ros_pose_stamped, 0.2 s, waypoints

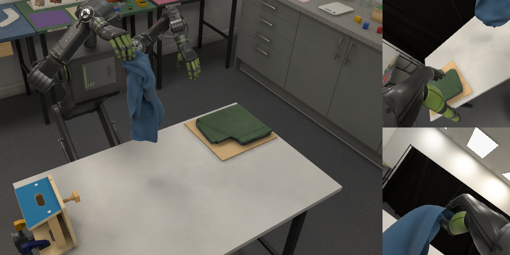R 523 -45 586, 63 12 -77, 76 13 64, 6, tips 18 40 123, 22 62 126, 4 59 125, -13 53 122, -27 56 109. L 285 364 282, 0 0 -100, -100 0 0, 96, tips 15 12 123, 21 -106 124, 4 -106 125, -13 -107 122, -28 -104 102. Base. Camera 1728 -628 1315, -64 46 -62, 56 83 5
right_pose: {position: {x: 0.5228, y: -0.0447, z: 0.5860}, orientation: {x: 0.604, y: 0.721, z: 0.262, w: 0.215}}
right_gripper: {position: 0.0055}
right_thumb: {thumb_x: 0.0176, thumb_y: 0.0402, thumb_z: 0.1226}
right_index: {index_x: 0.0215, index_y: 0.0624, index_z: 0.1262}
right_middle: {middle_x: 0.0041, middle_y: 0.0591, middle_z: 0.1251}
right_ring: {ring_x: -0.0127, ring_y: 0.0534, ring_z: 0.1215}
right_little: {little_x: -0.0272, little_y: 0.0556, little_z: 0.1093}
left_pose: {position: {x: 0.2848, y: 0.3645, z: 0.2823}, orientation: {x: 0.707, y: -0.707, z: 0.001, w: 0.000}}
left_gripper: {position: 0.0960}
left_thumb: {thumb_x: 0.0150, thumb_y: 0.0120, thumb_z: 0.1231}
left_index: {index_x: 0.0211, index_y: -0.1056, index_z: 0.1242}
left_middle: {middle_x: 0.0040, middle_y: -0.1062, middle_z: 0.1253}
left_ring: {ring_x: -0.0126, ring_y: -0.1069, ring_z: 0.1215}
left_little: {little_x: -0.0282, little_y: -0.1044, little_z: 0.1022}
base: {forward: 0.0000, left: 0.0000, turn_left: 0.000}

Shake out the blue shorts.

right_pose: {position: {x: 0.5300, y: -0.0466, z: 0.5641}, orientation: {x: 0.608, y: 0.728, z: 0.245, w: 0.199}}
right_gripper: {position: 0.0000}
right_thumb: {thumb_x: 0.0187, thumb_y: 0.0653, thumb_z: 0.1105}
right_index: {index_x: 0.0197, index_y: 0.0431, index_z: 0.1192}
right_middle: {middle_x: 0.0045, middle_y: 0.0505, middle_z: 0.1216}
right_ring: {ring_x: -0.0127, ring_y: 0.0532, ring_z: 0.1215}
right_little: {little_x: -0.0271, little_y: 0.0556, little_z: 0.1093}
left_pose: {position: {x: 0.2879, y: 0.3637, z: 0.2814}, orientation: {x: 0.707, y: -0.707, z: 0.000, w: 0.000}}
base: {forward: 0.0000, left: 0.0002, turn_left: 0.000}
